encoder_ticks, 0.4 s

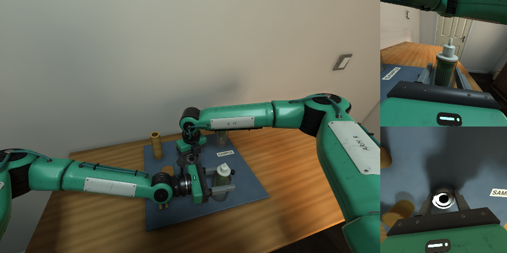R joints 94 29 -103 100 -89 80 -130, 573 -96 26, 0 -1 -100, 34 -94 1, 53. L joints 81 21 -110 115 99 17 153, 415 -182 101, 0 -100 -2, -100 0 -1, 57. Torso joints 616. Camera 142 -15 532, 79 -14 -60, -17 -99 0
3120,2381,878,3188,1040,2953,574,53,2966,2291,802,3360,3176,2245,3792,57,616

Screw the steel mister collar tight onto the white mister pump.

3138,2389,893,3197,1059,2968,583,43,2966,2289,801,3359,3179,2244,3789,49,616
